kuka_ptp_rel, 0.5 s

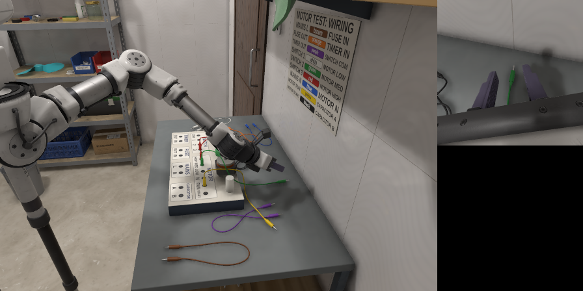R joints -54 104 126 95 -30 -41 66, 910 206 86, 76 27 -59, 41 -90 11, 40. Torso joints 673. Base. Camera 622 -579 636, 10 86 -50, 99 -12 -1

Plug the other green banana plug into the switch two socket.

PTP_REL {A1 0.62, A2 -1.76, A3 0.40, A4 -1.60, A5 2.12, A6 0.61, A7 5.42}
SET_torso({t1 0.8})
